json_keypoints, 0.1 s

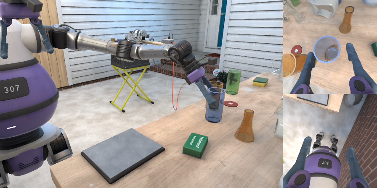R 444 33 1178, 0 0 -100, 0 -100 0, 100. L 710 568 979, 58 27 -77, 42 -91 0, 90. Camera 1073 -84 1258, -72 60 -36, 64 76 -2
{"right": {"points": [443.6, 33.0, 1297.9, 443.8, 93.2, 1178.0, 443.8, -26.8, 1177.8]}, "left": {"points": [640.9, 535.4, 1071.4, 733.7, 517.9, 979.0, 687.2, 618.0, 979.3]}}

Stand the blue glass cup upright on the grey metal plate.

{"right": {"points": [443.6, 32.9, 1298.0, 443.7, 93.1, 1178.1, 443.7, -26.9, 1177.9]}, "left": {"points": [649.7, 539.2, 1061.0, 742.9, 522.0, 968.9, 696.3, 622.0, 969.3]}}
